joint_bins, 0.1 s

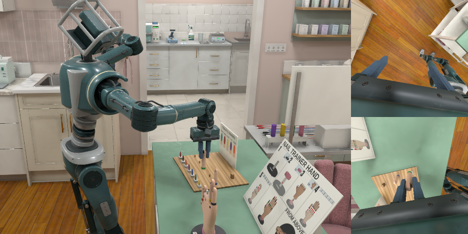R joints 95 92 -101 109 -92 84 -59, 352 -470 181, 1 1 -100, -97 24 -1, 17. L joints 113 -9 79 107 64 97 79, 294 494 376, 0 0 -100, 0 -100 0, 110. Torso joints 494. Base. Camera -385 -1530 801, 46 82 -33, 87 -49 1

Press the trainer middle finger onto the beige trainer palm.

130 137 134 124 129 134 115 1 128 128 128 128 128 128 128 255 128 128 128 128
